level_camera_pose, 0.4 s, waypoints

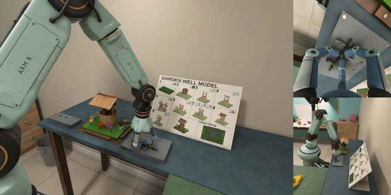R -4 437 515, 0 100 -1, 40 1 91, 15, tips 0 -15 133, 13 8 133, -14 8 133. Base. Camera 454, 2 37 93, 100 -4 0
R499609379500600499540501591015t500500500i500500500m500500500 B500500500

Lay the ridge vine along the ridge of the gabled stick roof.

R499609379500600499540501591003t500501500i492496500m508496500
